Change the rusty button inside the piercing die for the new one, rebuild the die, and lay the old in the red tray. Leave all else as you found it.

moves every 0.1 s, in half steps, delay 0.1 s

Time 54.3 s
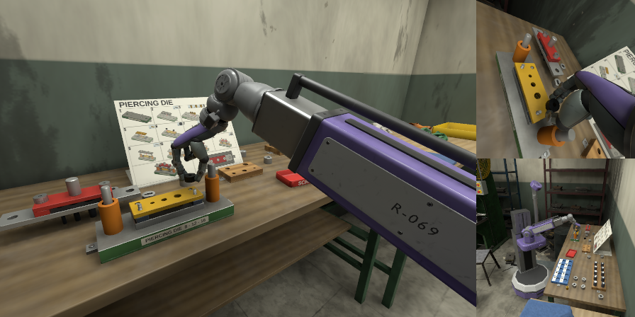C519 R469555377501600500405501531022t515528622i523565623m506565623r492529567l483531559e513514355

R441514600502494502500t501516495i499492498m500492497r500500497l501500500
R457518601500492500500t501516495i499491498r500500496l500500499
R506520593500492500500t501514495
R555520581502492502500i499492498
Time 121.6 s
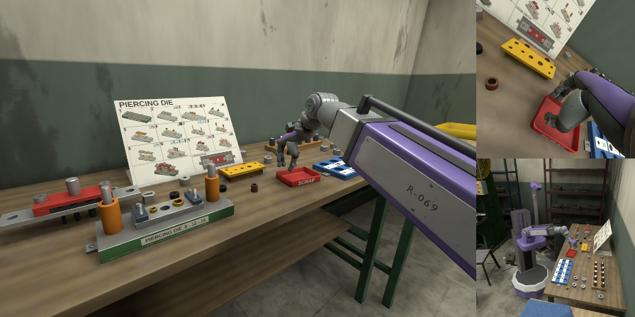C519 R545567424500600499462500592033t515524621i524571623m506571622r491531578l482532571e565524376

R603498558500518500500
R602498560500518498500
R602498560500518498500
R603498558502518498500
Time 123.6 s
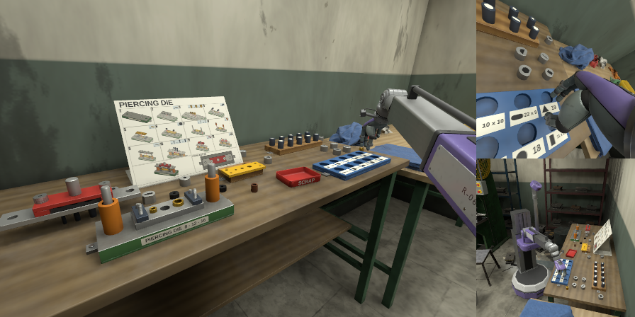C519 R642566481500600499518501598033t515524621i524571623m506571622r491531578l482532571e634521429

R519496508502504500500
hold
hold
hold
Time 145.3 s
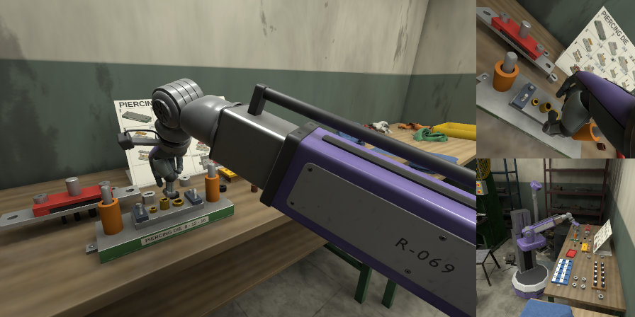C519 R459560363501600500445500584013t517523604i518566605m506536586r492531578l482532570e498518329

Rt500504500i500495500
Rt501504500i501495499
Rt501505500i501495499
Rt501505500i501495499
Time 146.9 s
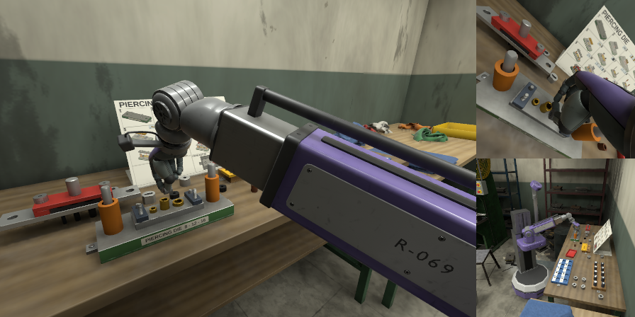C519 R459561363501600500445500584000t517542605i520554603m506537587r492531578l482532570e498519329

R502506500i500497498m501498496r500499496l501500498
R502506500l501499496
R502506500m500498496r500499496
R500508500t500502499m500499496r500499496l501499497
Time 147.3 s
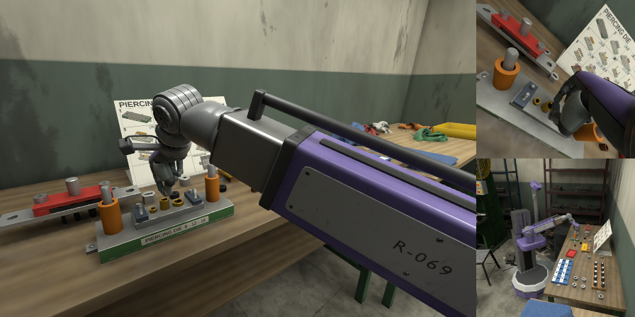C519 R459563363501600500445500584000t517540604i520552602m507535583r492530575l482531566e498520330

R502508500m500499496r500499496l501500498
R502506502
R502506502r500500497
R500506500
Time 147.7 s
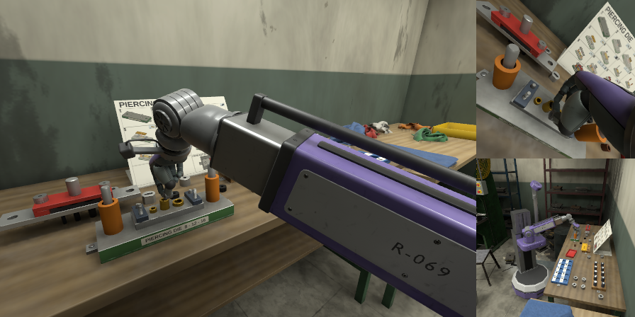C519 R459565363501600500445500584000t517540604i520552602m507534579r492530572l483531564e498521330

R500506500
R500504500
R502506500l501500500
R504508501500498502500
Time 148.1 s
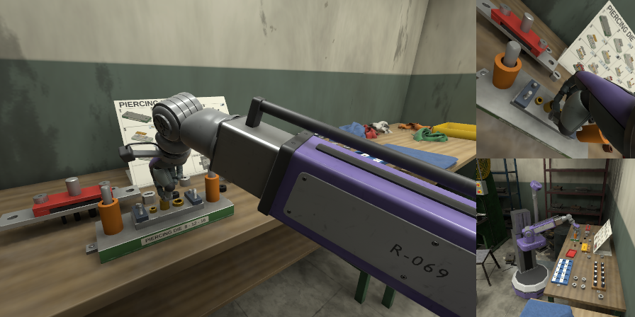C519 R458566363501600500445500584000t517540604i520552602m507534579r492530571l483531564e497523330

R504510501499500504500
R504510503497500504500
R501508504496500499500t502509495i502492495l500500501
R497508504497500495500t504520485i504483485m500500499
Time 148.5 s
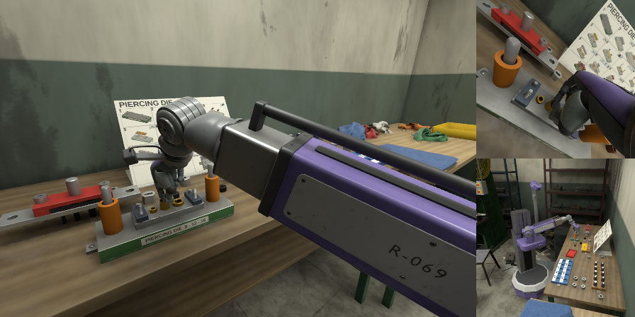C519 R459568364499600498445501583000t517541602i520551601m507534579r492530571l483531563e498524331

R496508501501500494500t506528475i506478476m500499497r500500496l501500498
R498510498505500495500t506528475m500499496r500499496l501500497
R501510494507500495500i506478476m500499496r500499496l501500496
R503512495508500500500m500499496r500499496l501500497
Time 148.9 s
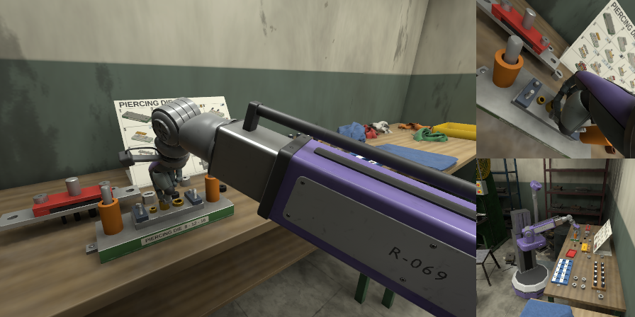C519 R458568363502600501445501583000t517543602i520551601m507533575r492529568l483531560e496524330

R505512495507500506500m500500496r500500496l501500497
R508512500504500509500
R510514502498500510500i506478476m500500497r499500497
R509516506493500507500t506526476
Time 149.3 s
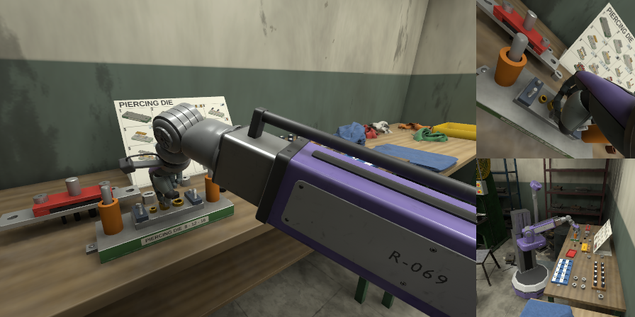C519 R458569363498600503445496583000t517543601i520551601m507533571r492529564l483531557e499526328

R509518508489500504500
R504518511488500498500i506478477
R500520510489500492500
R496520507495500487500t506527477
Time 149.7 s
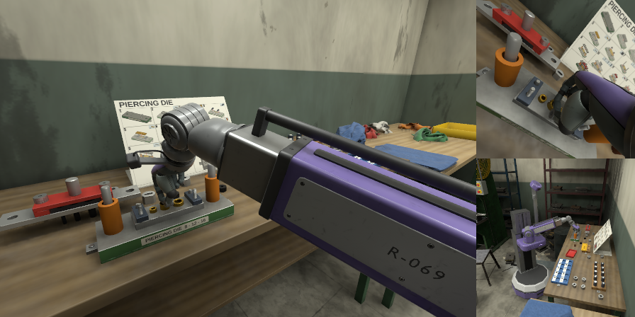C519 R458570363498600496445502583000t517543601i521551600m507532570r492528564l483531557e499526332

R495520503501500484500
R496522499509500487500
R499522496516500493500
R501524494516500503500
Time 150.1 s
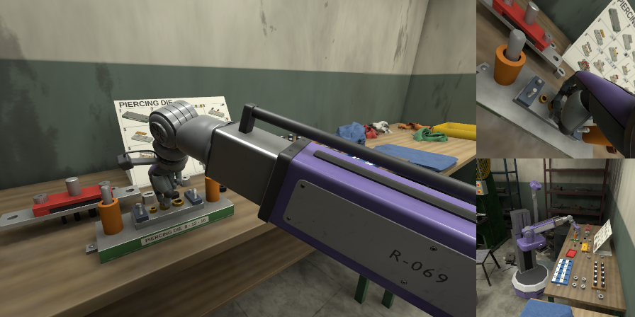C519 R458570363505600501445502583000t517543601i520551600m507532570r492528564l483531557e495526330

R507526493512500511500t506526477
R511528496505500513500
R514528501497500516500t506525478
R513528507490500510500
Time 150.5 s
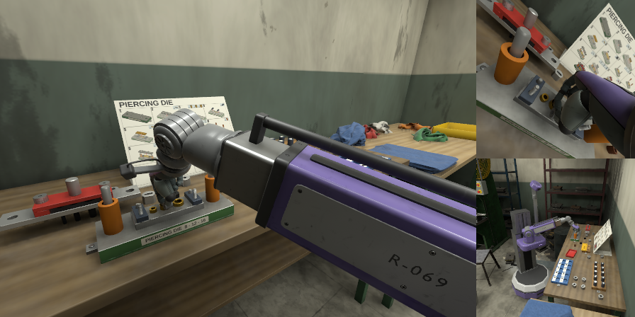C519 R458571363496600505445494583000t517544600i520552599m507532570r492528564l483531557e500528327

R510526510483500505500i506477479
R503526513483500494500
R497522514486500487500
R492520509495500483500t506525479
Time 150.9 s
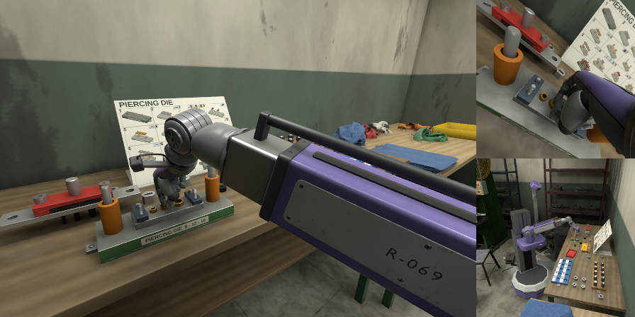C519 R459571363497600494445503583000t517544600i520552599m507532570r492528564l483531557e499527332

R491520504504500480500
R493520496513500486500
R493520493518500493500
R500520490516500501500
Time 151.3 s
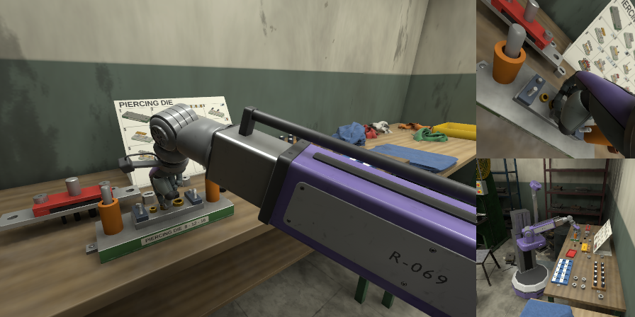C519 R458571364505600501445502584000t517544600i521552599m507532570r492528564l483531557e495527330

R506520489513498509500
R512522492503498513500
R515522499497500516500
R513522505488500510500
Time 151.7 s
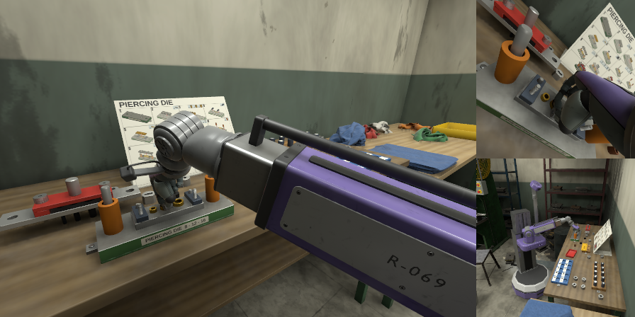C519 R458571363496600505445494583000t517545600i520553599m507532570r492528564l483531557e500529327

R510522510485500503500
R504522511485500495500
R498520510490500488500i506476478
R496520507497500485500
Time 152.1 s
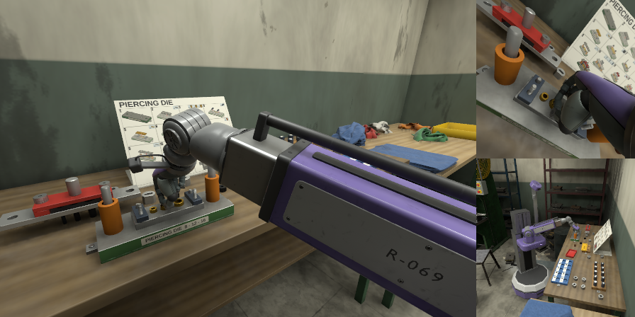C519 R458571363497600496445502583000t517545600i520553599m507532570r492528564l483531557e499527332

R495520503505500487500
R496520499508500491500
R498520498509500498500
R501520496508500502500
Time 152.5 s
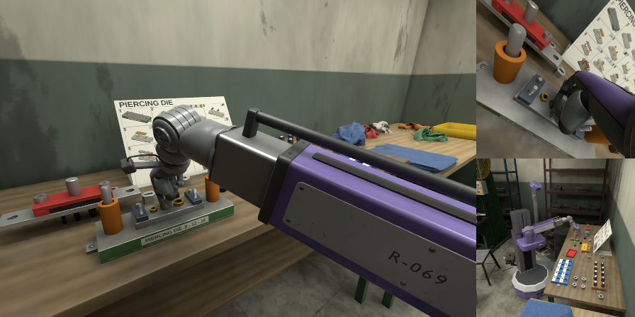C519 R458571363502600500445501584000t517545600i520552599m507532570r492528564l483531557e496527330

R503520496505500505500i506477479
R504520499501500504500
R504520501498500502500
R504510501496500499500
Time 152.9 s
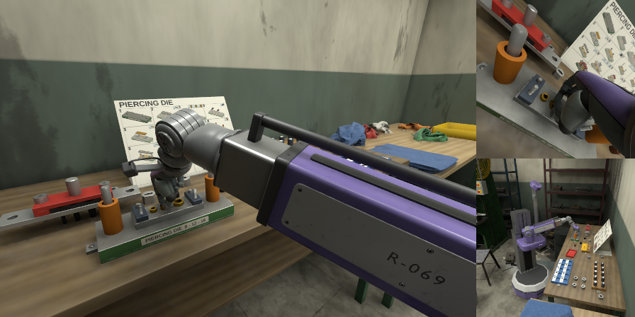C519 R458571363499600502445498583000t517545600i520553599m507532570r492528564l483531557e498528329

R502494500
R505478503
R513462507i506476477
R518456510500500500500t506524477
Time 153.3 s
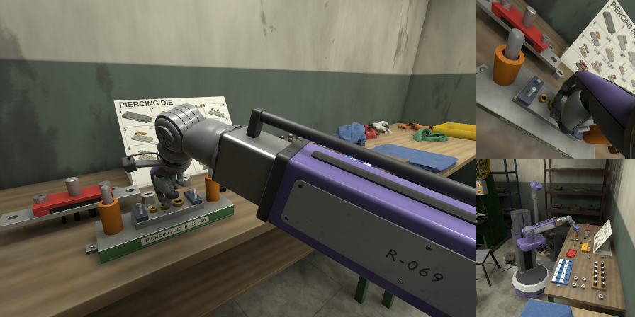C519 R459568364500600500445500583000t517545602i520552601m507532570r492528564l483531557e499524330

R518460512t506524476
R514474509i506477475
hold
Ri506477476
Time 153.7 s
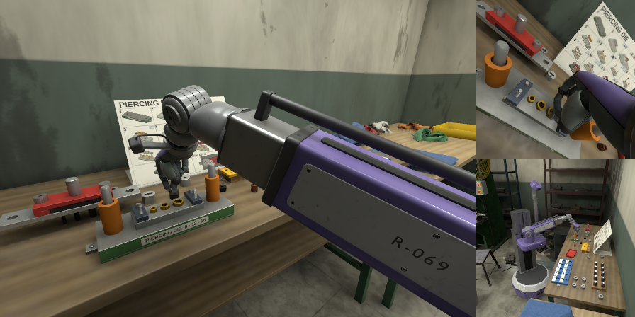C519 R462562366500600500445500583000t517544602i520552601m507532570r492528564l483531557e501520331

Rt506524477i506478476
Rt505520481i506481480m500499498r500500497l500500497
Rt504516485i505484484r500500496
Rt503512489i504488488m500499497
Rt502507493i503492492m500499497r500499497l501500498
Rt501502497i502497496
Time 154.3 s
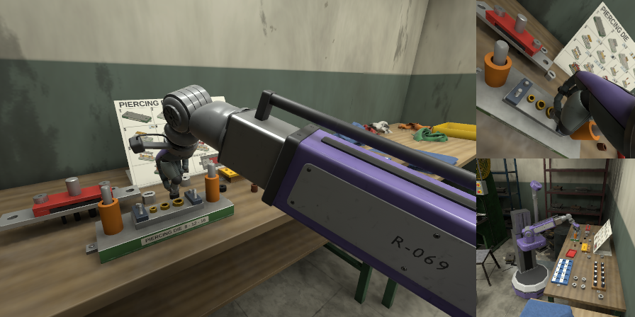C519 R462563366500600500445500583000t517543601i520552600m507531567r492528561l483531554e501520331

Rt500498501i501501499r500499498
Rt500495503i500504502m500501502r499501501l501501501
Rm500502505r499502504l501501505
Rt500498501i499501501m500502508r499502506l501501507
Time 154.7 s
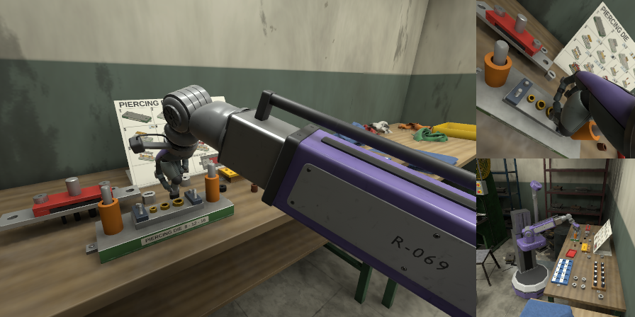C519 R462563366500600500445500583000t517539603i521555601m507532568r492528562l483531554e501520331

R501496504t502514491i502489491m500502508r499501506l501500508
R498484522t500498501i498504502m499504516r499502514l499501514
R497476546t500498503i500504503
R493478576502500500500
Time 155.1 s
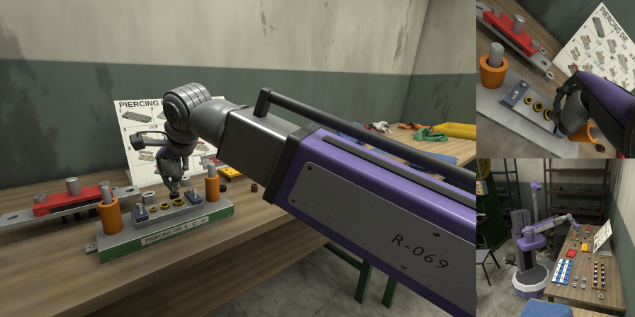C519 R461560369500600500445500583000t517539603i520555601m506535584r491530576l482531568e500518335

R494488599t500500501i500501501
R498494610504500503500t500502500i499500501
R506496611t500503500i499499501
R515494609504500503500
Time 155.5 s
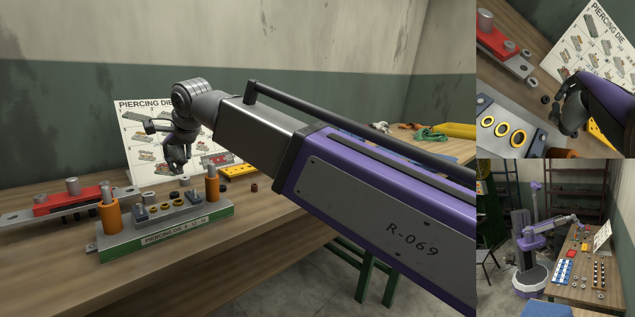C519 R460559390499600501445498583000t517541604i520556603m506536587r491531579l482532570e498516352

R525494607i500498500
R538494604504500503500
R551494598t500501500
R563494590504502503500t500499500
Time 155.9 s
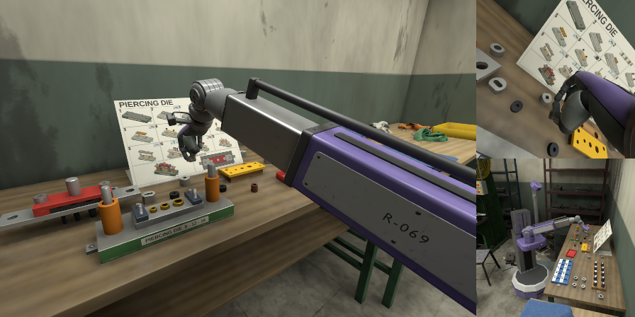C519 R467558410498600502445497583000t517542604i520555603m506536587r491531579l482532570e503516370

R575494583506502501500t502510491i502490492m500499498r500500497l501500499
R585494574t504521481i505482482m501498496r500499496l502499497
R591494563504500501500t506526474i506479476m501498496r500499496l502499496
R597494554504500503500t505521481i505483482m500498496r500499496l502500496
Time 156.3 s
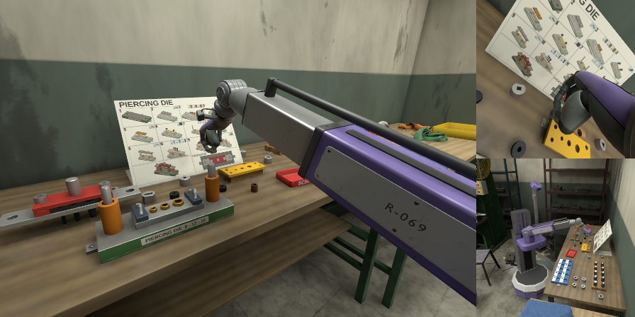C519 R482557425497600505445495583000t517544601i520552600m507534583r491530576l483531567e516516382

R603496547t504517486i504486486m500498496r500499496l502499496
R600498539t503513490i503490490m500499496r500499496l501499496
R590504530502500500500t502508494i502494493m500499496r500499496l501499496
R563518521t501503497i501498496m500499496r500499496l501499496
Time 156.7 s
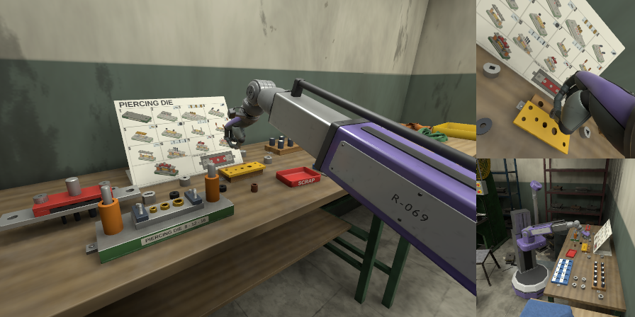C519 R501557434496600506445493583000t517544601i520553600m507533578r491529572l484530562e532516388

R534526511t501497501i501502500m500499496r500499496l501500496
R514520503t500494503i500505502m500499496r500499496l500500497
Ri500504502m500500497r500500496l500501500
Rt501506496i501495497m500501500r500501498l500501503
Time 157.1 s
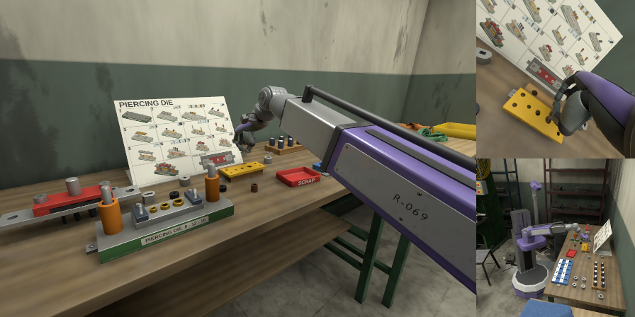C519 R505561435496600506445492583000t517539603i521557601m507532574r492528568l484530558e536520389

Rt503520486i504483487m500501502l500501504
Rt505527475i505477477m500501500r500501498l500501502
Rt499494504i498506504m499504512r500502510l499502512
Rt500496505i500504504l499502511
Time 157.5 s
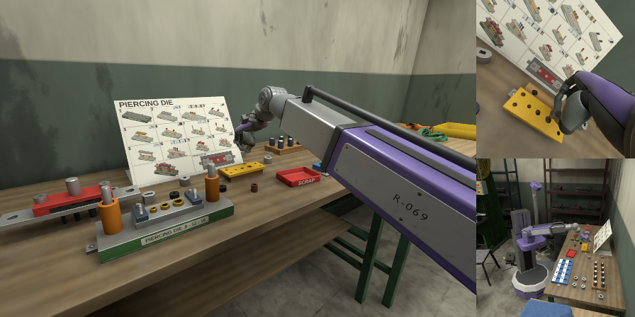C519 R505561435496600506445492583000t517544600i520553599m507533577r492529570l483531562e536520389

R500496498i500504503
hold
Rt500501500
Rt500502500i499500501
Rt501501499i499503501
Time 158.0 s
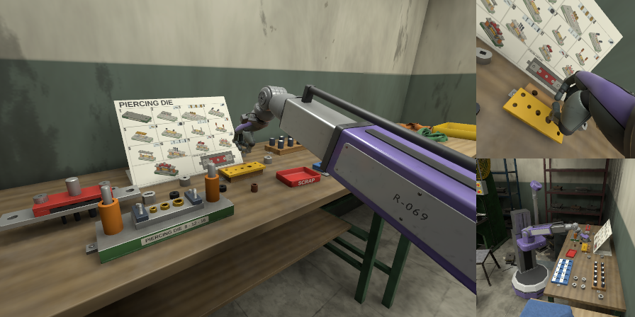C519 R505561435496600506445492583000t517541604i520557602m506536586r492531578l482532570e536519389

Rt502509492i501493495m501499498r500500498l500500499
Rt502507495i500495499m501500500
Rt502495508i498508513m499506512
Rt499472520i499531520m498526530
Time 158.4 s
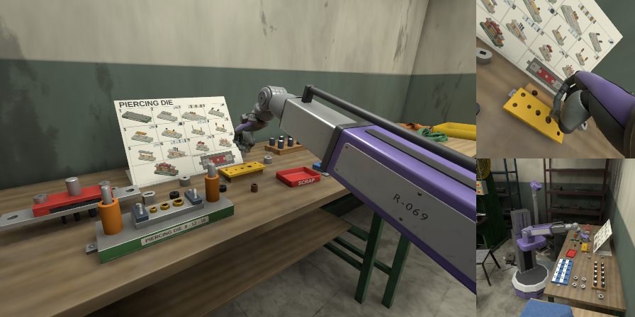C519 R505561435496600506445492583000t518543604i519557605m506537589r492531577l482532569e536520389

Rt495455519i503545514m497554535r499500500l500500501
Rt497457511i505537504m500558523r500500501
Rt500473502i504517499m502541507r500500501
Rt502486499i502506499m502520500l500500501
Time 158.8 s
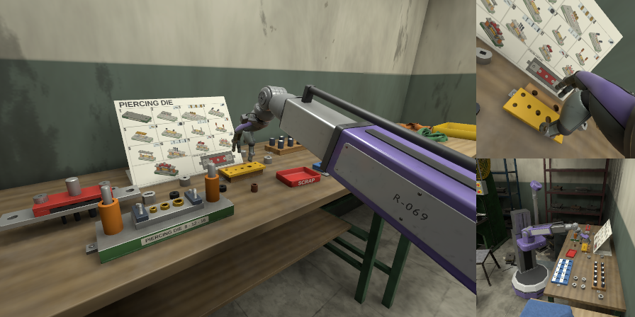C519 R505561435496600506445492583088t516496623i523602620m505597624r492531578l482532570e536520389

Rt500493499i501503499
Rt498498500i501502500m501500500
R503506496t498504500i501497501m500495500
R505516495500502500500t499508500i500493503m500491500
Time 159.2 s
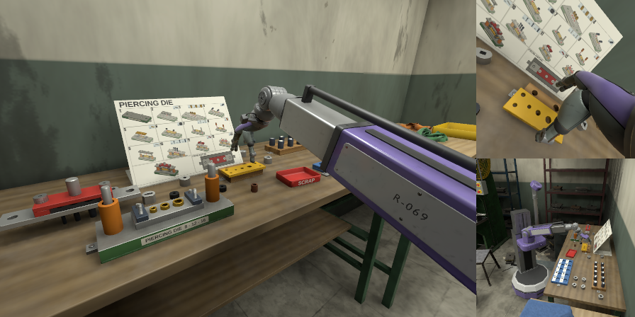C519 R505561435496600506445492583093t515492622i524603619m506602623r492531578l481532570e536520389

R506524493t500511500i500490503m500490500
R506524493t500510500i500490503m500491500
R506524493502502500500t500503500i500496501m500496500
R506524493t500503500i500496501m500498500
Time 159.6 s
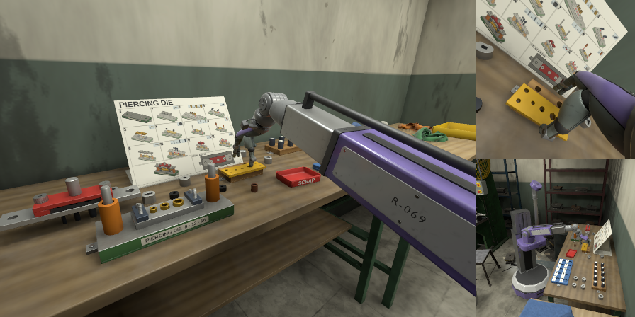C519 R506566434496600507446492584074t515503622i524592622m506591623r492531578l481532570e537524387

R503524495t500506500i500497501m500497500r500500499l501500500
R503520496t500498499i500499500m500500499r499500500l501500501
R500518498t500500499i500499500m500500499
R502516498t500509500i500496501m500495500r500500499l501500500
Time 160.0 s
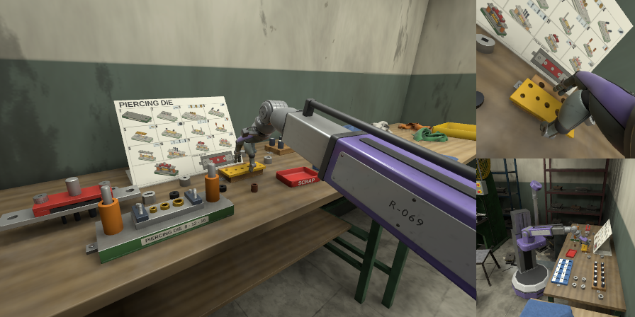C519 R506571434496600507447492584071t515504622i524590623m506590623r491531578l482532570e537528386

R502516498t500499500i499500500m500500501r500500499l500501500
R502514498t500499500i500501500m500501500
R500510498
Rl501500501
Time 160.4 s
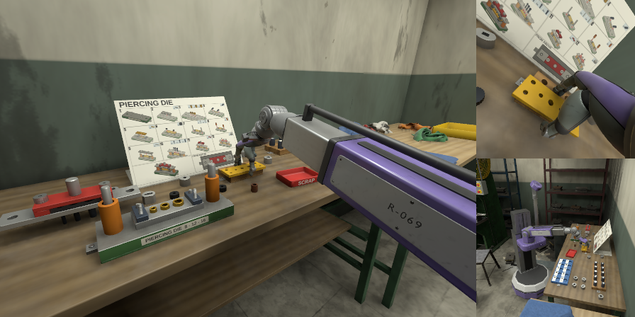C519 R506574434496600507447492584069t515505622i523589623m506590623r491531578l481533570e537531386

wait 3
Ri500501500m500499500
Rt500503500i500497500m500496500
Rt500504500m500495500
Rt500504500i500495500m500495500
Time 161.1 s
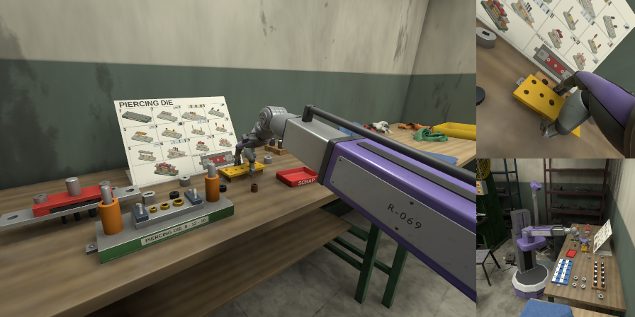C519 R506574434496600507447491584065t515508622i524587623m506588623r491531578l482532570e537531386

Rt500503500i500494500m500495500
Rt500502500i500494500m500495500
Rt500502500i500494500m500495500
Rt500503500i500499500m500495500
